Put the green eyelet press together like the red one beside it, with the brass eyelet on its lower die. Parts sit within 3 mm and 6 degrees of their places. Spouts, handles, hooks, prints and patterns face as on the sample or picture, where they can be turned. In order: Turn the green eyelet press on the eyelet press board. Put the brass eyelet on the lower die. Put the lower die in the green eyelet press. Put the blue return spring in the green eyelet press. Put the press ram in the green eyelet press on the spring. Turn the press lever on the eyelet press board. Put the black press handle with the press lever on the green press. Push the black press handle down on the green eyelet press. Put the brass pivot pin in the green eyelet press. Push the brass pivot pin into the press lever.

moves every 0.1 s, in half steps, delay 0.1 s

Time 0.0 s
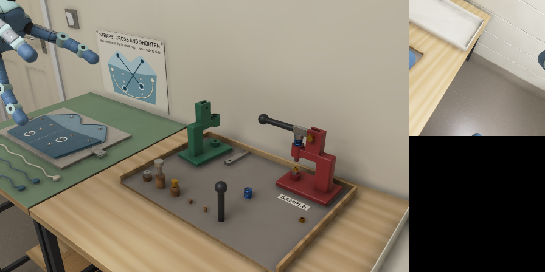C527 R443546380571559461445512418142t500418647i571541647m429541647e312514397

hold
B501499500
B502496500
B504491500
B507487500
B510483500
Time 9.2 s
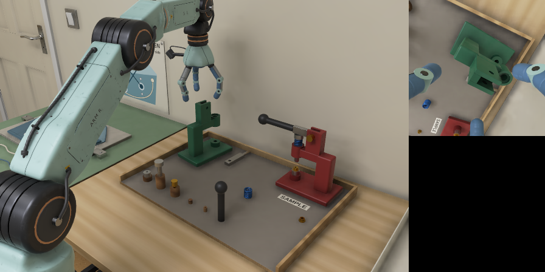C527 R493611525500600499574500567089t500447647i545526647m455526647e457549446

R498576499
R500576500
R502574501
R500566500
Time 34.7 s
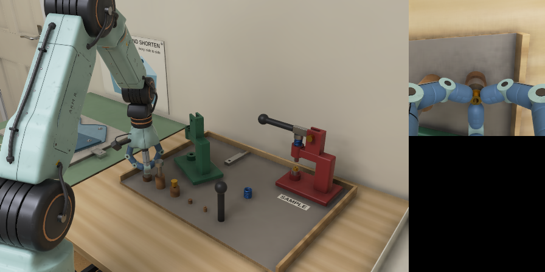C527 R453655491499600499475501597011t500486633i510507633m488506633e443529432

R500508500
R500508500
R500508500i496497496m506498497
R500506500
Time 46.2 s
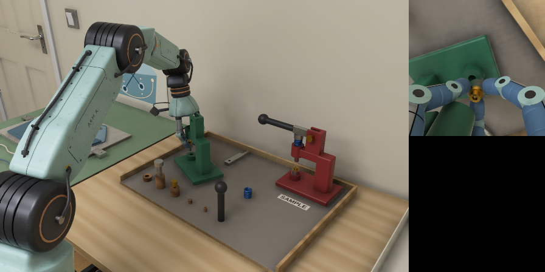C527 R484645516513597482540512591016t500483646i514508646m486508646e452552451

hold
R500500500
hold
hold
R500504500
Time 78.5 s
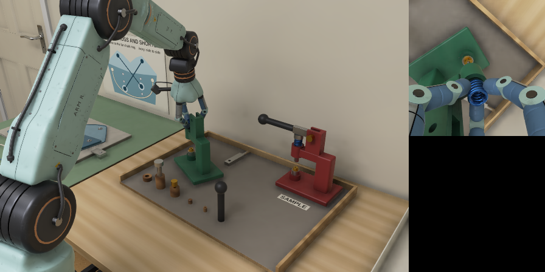C527 R485626514505598517556483581017t500484645i514509646m485509645e451530430

hold
hold
R500504500
R500508500
R500500500
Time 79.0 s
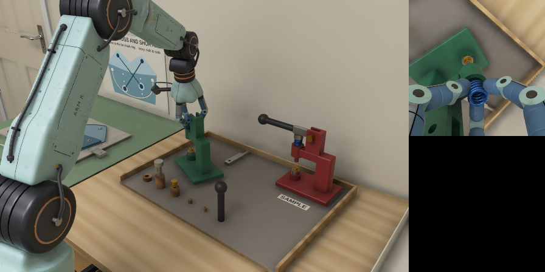C527 R485626514505598517556483581017t500484645i514509646m485509645e451530430

hold
hold
hold
hold
hold
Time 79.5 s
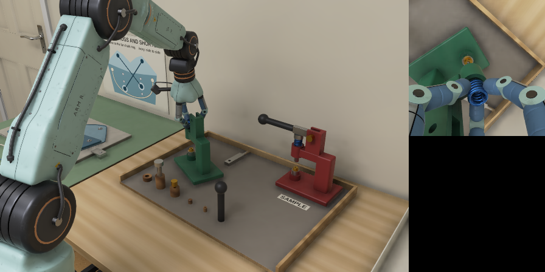C527 R485626514505598517556483581017t500484645i514509646m485509645e451530430

hold
R502498501
R504496501
hold
R500498500
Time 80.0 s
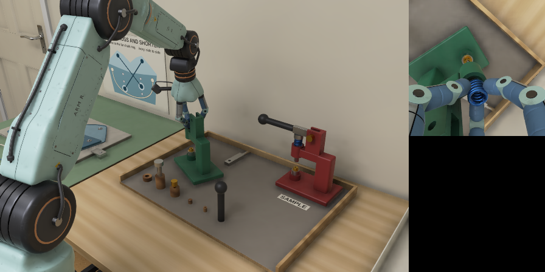C527 R486625514505598517556483581017t500484645i514509646m485509646e451530430

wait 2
Rm511495495
R500504500
R500506500
R500508500
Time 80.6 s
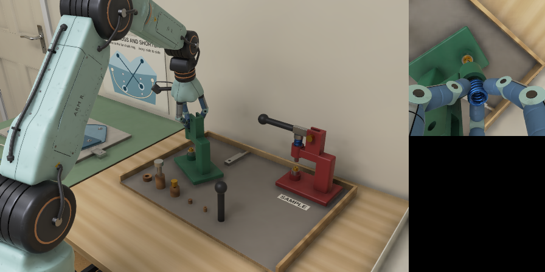C527 R486626514505598517556483581017t500484645i514509646m485509646e451530430

R500510500
R500500500
hold
hold
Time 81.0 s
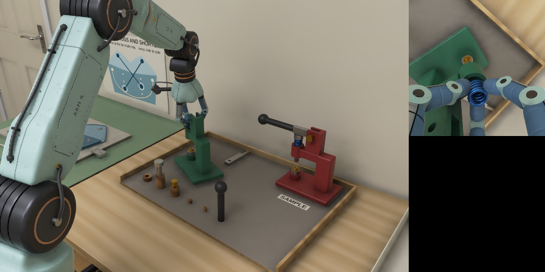C527 R486626514505598517556483581017t500484645i514509646m485509646e451530430

hold
hold
hold
hold
R503504499
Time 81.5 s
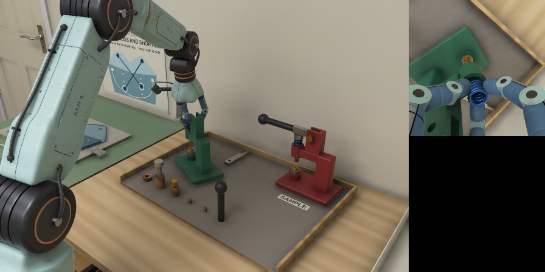C527 R486626514505598517556483581017t500484645i514509646m485509646e451530430

R503508499
R500512500
R500500500
R500498500
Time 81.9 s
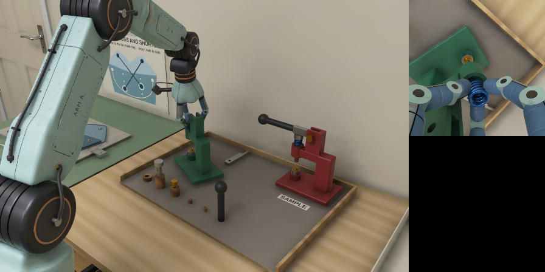C527 R486626514505598517556483581017t500484645i514509646m485509646e451530430

hold
hold
Ri487492493m511493495
hold
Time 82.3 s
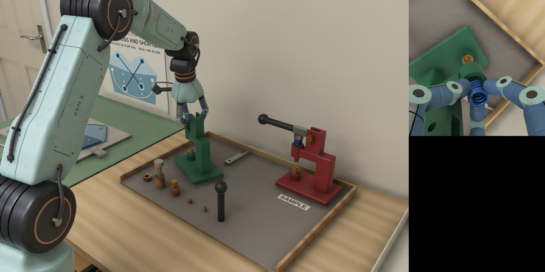C527 R486626514505598517556483581017t500484645i514509646m485509646e451530430

hold
R502496501
R504496501
hold
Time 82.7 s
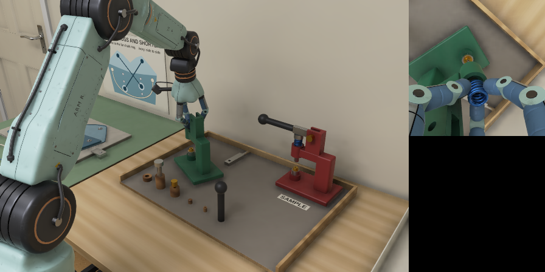C527 R486626514505598517556483581017t500484645i514509646m485509646e451530430

hold
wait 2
R500504500
R500506500m512494494
R500508500
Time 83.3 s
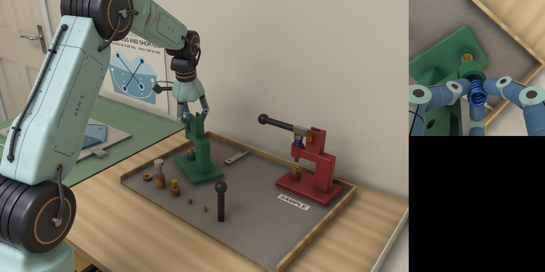C527 R486626514505598517556483581017t500484645i514509646m485509646e451530430

R500510500
R500498500
hold
hold
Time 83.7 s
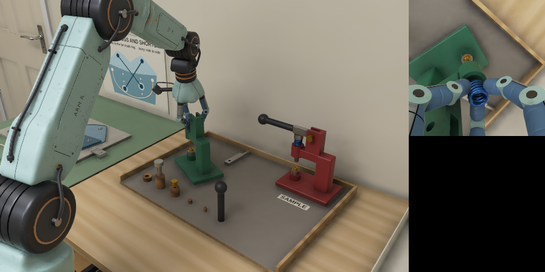C527 R486626514505598517556483581017t500484645i514509646m485509646e451530430

hold
hold
hold
R500502500
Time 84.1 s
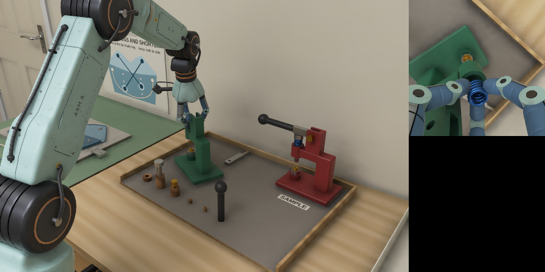C527 R486626514505598517556483581017t500484645i514509646m485509646e451530430

R500506500
R500510500
R500500500
R500498500
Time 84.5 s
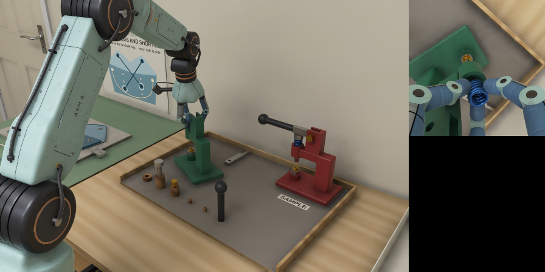C527 R486626514505598517556483581017t500484645i514509646m485509646e451530430

hold
hold
hold
hold
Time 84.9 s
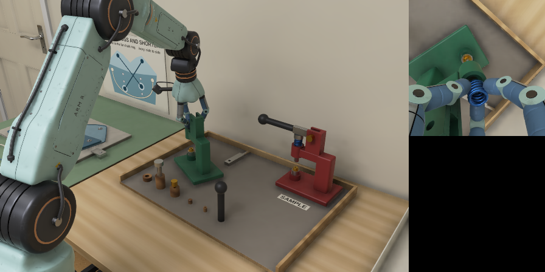C527 R486626514505598517556483581017t500484645i514509646m485509646e451530430

R501498498
R503496499t500507497m511493494
R502496501
hold
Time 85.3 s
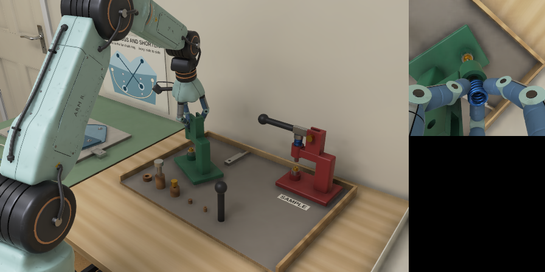C527 R487626514505598517556483581017t500484645i514509646m485509646e451530430

hold
hold
R500502500
R500504500
R500508500
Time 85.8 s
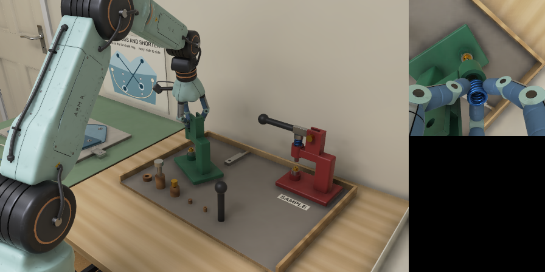C527 R487626514505598517556483581017t500483645i514508646m485508646e451530430

R500508500
R500500500
hold
R500500500
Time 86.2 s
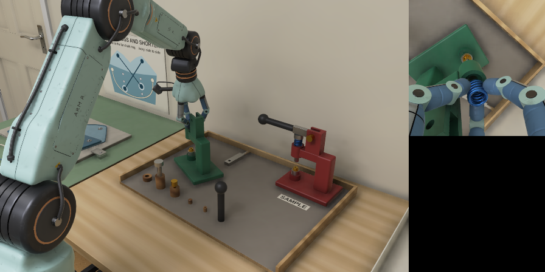C527 R487626514505598517556483581017t500483645i514508646m485508646e451530430

hold
hold
hold
hold
R501504498
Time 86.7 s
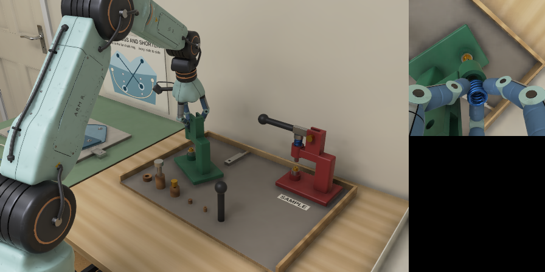C527 R487626514505598517556483581017t500483645i514508646m485508646e451530430

R501510498
R500500500
hold
hold
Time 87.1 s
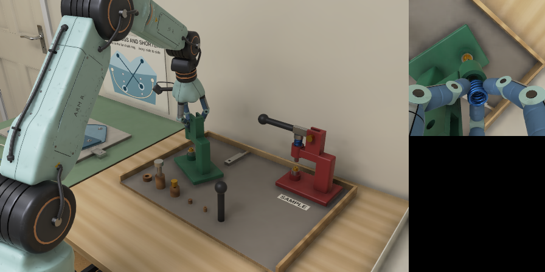C527 R487626514505598517556483581017t500483645i514508646m485508646e451530430

hold
hold
hold
R503498499
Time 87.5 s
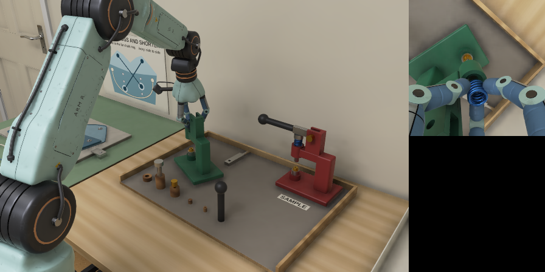C527 R487626514505598517556483581017t500483645i514508646m485508646e451530430

R504496500
hold
R502498501
hold
hold
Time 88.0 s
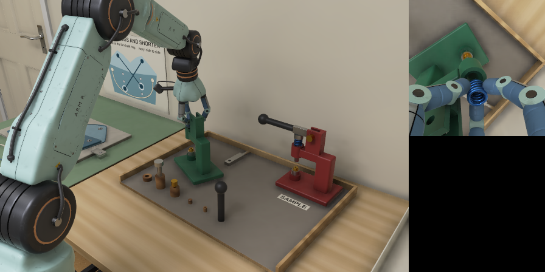C527 R487625514505598517556483581017t500483646i514508646m485508646e451530430

hold
R500504500
R500506500
R500508500
R498510499
R500500500
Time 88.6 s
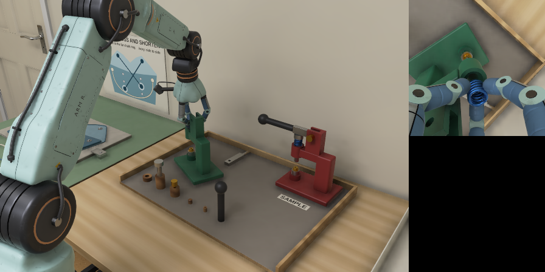C527 R487626514505598517556483581017t500484645i514508646m485509646e451531430

hold
hold
hold
hold
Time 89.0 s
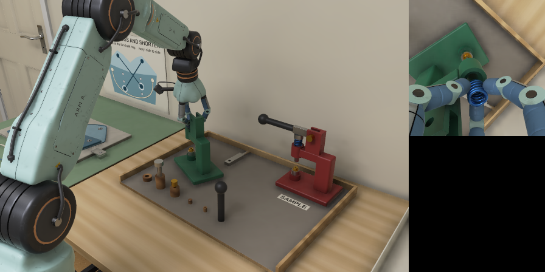C527 R487626514505598517556483581017t500483645i514508646m485508646e451531430

hold
hold
R498504499
R498508499i488492493
R500500500
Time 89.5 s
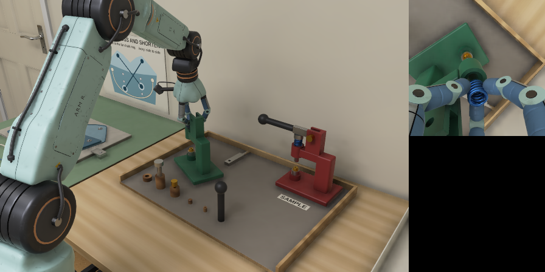C527 R487626514505598517556483581017t500483645i514508646m485509646e451530430

hold
hold
hold
hold
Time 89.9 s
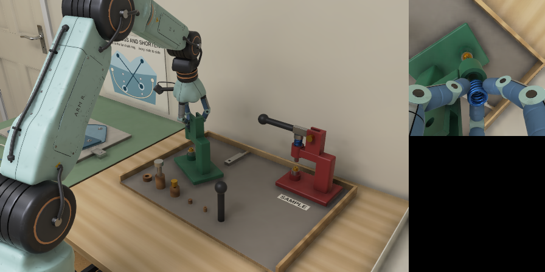C527 R487626514505598517556483581017t500483645i514508646m485509646e451530430

hold
R502498501
R504496500
R504496500
hold
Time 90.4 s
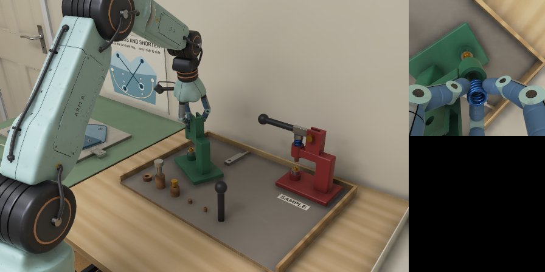C527 R488626514505598517556483581017t500483646i514508646m485508646e451530430

hold
hold
R500502500
R500506500
R500508500
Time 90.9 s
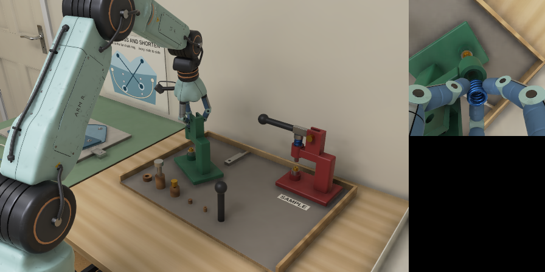C527 R488626514505598517556483581017t500483646i514508646m485508646e452530430

R500508500
R500500500
R500498500
hold
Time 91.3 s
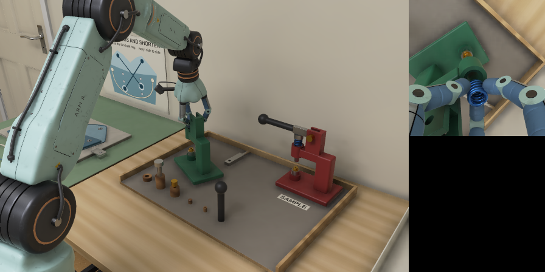C527 R488626514505598517556483581017t500483646i514508646m485508646e452531430

hold
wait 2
R500502500
R500506500
R500510500
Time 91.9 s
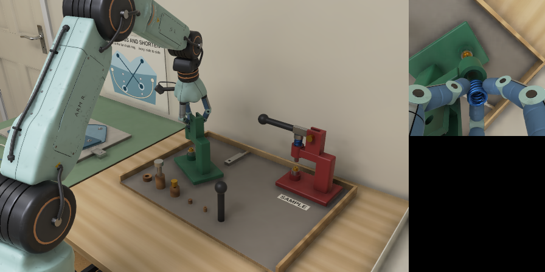C527 R488626514505598517556483581017t500483645i514508646m485508646e452531430

R500500500
R500498500
hold
hold
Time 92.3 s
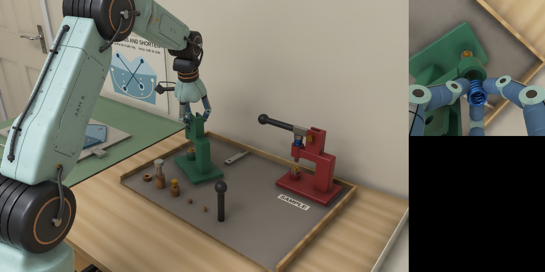C527 R488626514505598517556483581017t500483645i514508646m485508646e452531430

hold
hold
R504498501
R506496500t501508497i487493493m511492494
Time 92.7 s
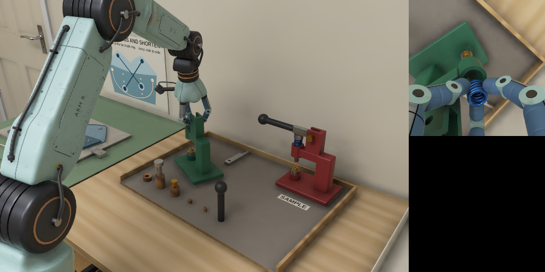C527 R488626514505598517556483581017t500483646i514508646m485508646e452531430

R504496500
hold
hold
hold
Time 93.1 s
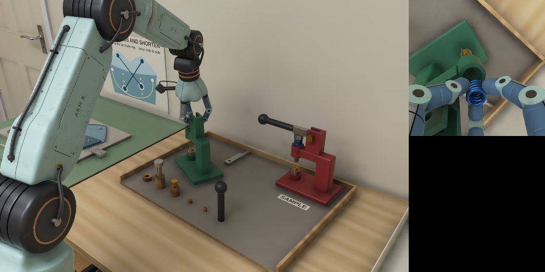C527 R489626514505598517556483581017t500482646i514508646m485507646e452531430

R500492500t501510495i488494494m512495494
R500486500
hold
hold
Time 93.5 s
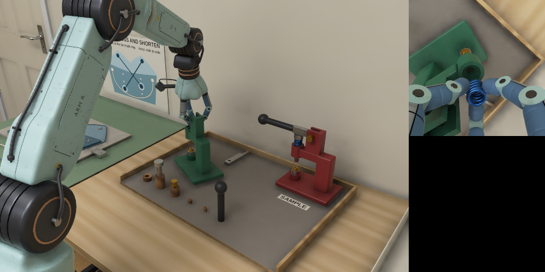C527 R489624514505598517556483581017t500483646i514508646m485508646e452530430

hold
R488492498499498502500
R478486496
R482490497
hold
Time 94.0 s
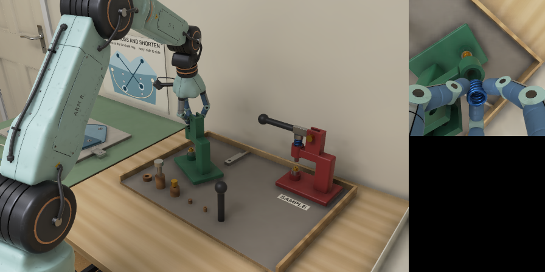C527 R486622513504598517556484582017t500483646i514508646m485508646e450529429

hold
R502500501
R502500501498500499500
R506502502495498502500
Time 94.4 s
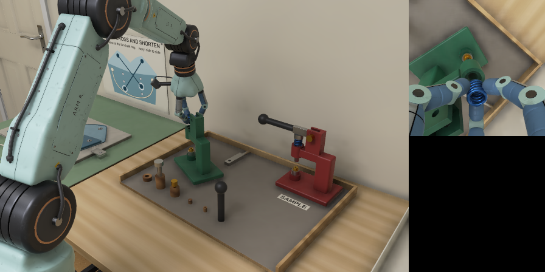C527 R486622514504599517555484582017t500483646i514508646m485508646e450529429

R509506503492498504500
R511512504492500504500t501509496i489493494
R506514502
R502508501
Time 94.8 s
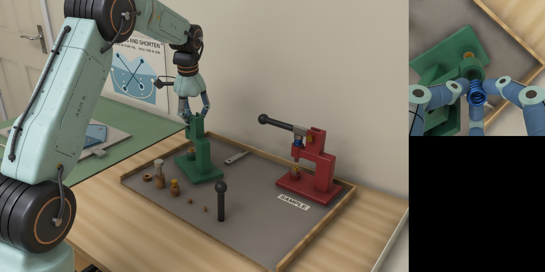C527 R487623514502599512555489583017t500483646i514508646m485508646e452532432

hold
hold
hold
R500504500
R500508500
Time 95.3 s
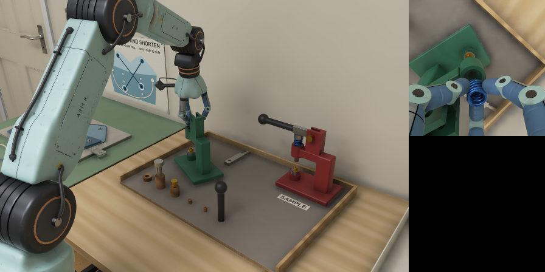C527 R487624514502599512555489583017t500483646i514508646m485508646e452533432

R500510500
R500508500
R500508500
R500508500
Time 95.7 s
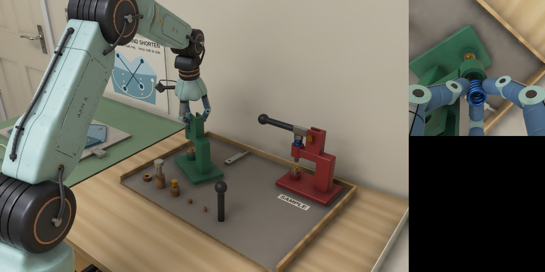C527 R487626514502599512555489583017t500483646i514508646m485508646e453533433

R500498500
R500498500
hold
hold
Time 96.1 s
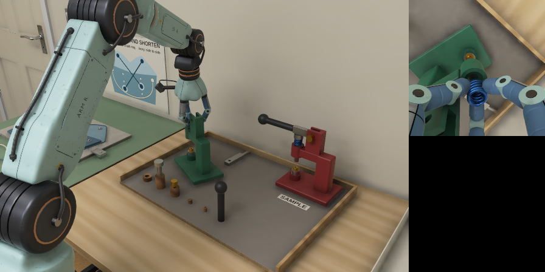C527 R487626514502599512555489583017t500483646i514508646m485508646e453533433

hold
hold
R500502500
R500506500
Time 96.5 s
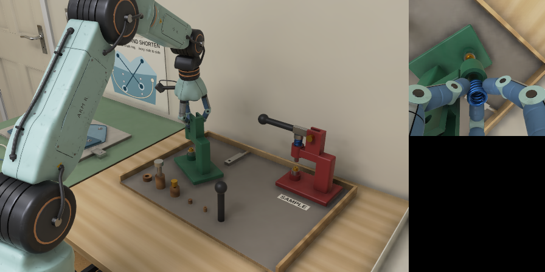C527 R487626514502599512555489583017t500483646i514508646m485508646e453533433

R500508500t501509496m511493494
R500500500
hold
hold
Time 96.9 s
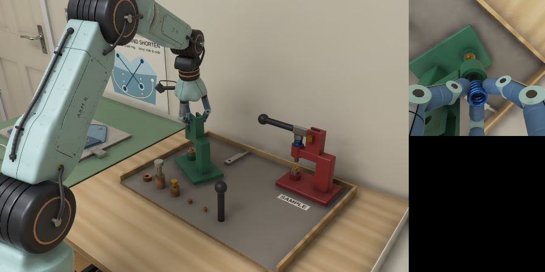C527 R487626514502599512555489583017t500483646i514508646m485508646e453533433

hold
hold
hold
R502494501
R504490500
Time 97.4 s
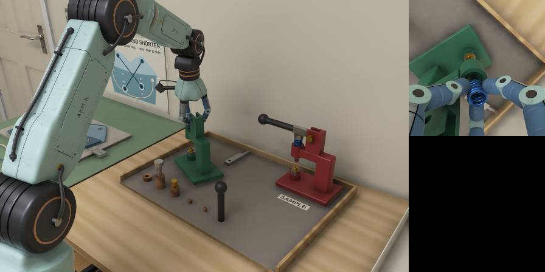C527 R487626514502599512555489583017t500483646i514508646m485508646e453533433

R503492499
hold
hold
hold
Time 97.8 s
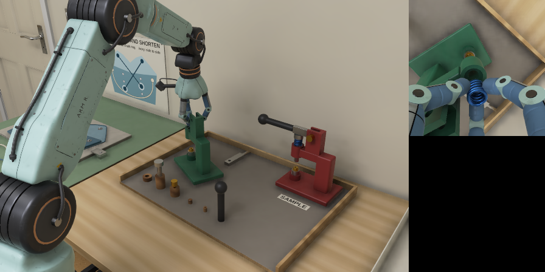C527 R488625514502599512555489583017t500483646i514508646m485508646e453533432

R500502500
R500506500
R500510500
R500512500
R500510500
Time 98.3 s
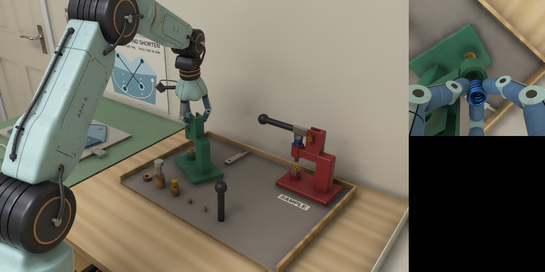C527 R488626514502599512555489583017t500483646i514508646m485508646e453533433

R500500500
hold
hold
R500500500
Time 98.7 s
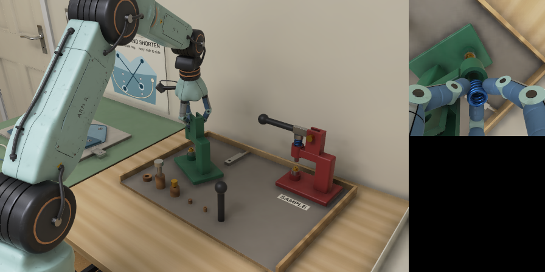C527 R488626514502599512555489583017t500483646i514508646m485508646e453533433

hold
hold
R500502500
R500506500
